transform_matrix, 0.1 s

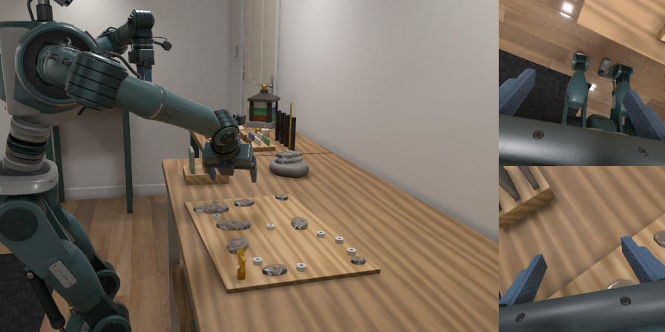R 434 -306 67, 37 59 -71, 85 -53 0, 94. L 309 170 250, 0 0 -100, 0 -100 0, 110. Base. Camera 19 -1359 387, 39 89 -25, 92 -39 2
right matrix: 0.377 0.849 0.370 0.434 0.606 -0.529 0.594 -0.306 0.700 0.000 -0.714 0.067; gripper: 0.094
left matrix: 1.000 0.002 0.000 0.309 0.002 -1.000 -0.002 0.170 0.000 0.002 -1.000 0.250; gripper: 0.110
base: 0.000 0.000 0.000

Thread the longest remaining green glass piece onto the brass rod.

right matrix: 0.295 0.911 0.289 0.395 0.644 -0.413 0.644 -0.339 0.706 -0.004 -0.708 0.060
left matrix: 1.000 0.002 0.000 0.309 0.002 -1.000 -0.001 0.170 0.000 0.001 -1.000 0.250
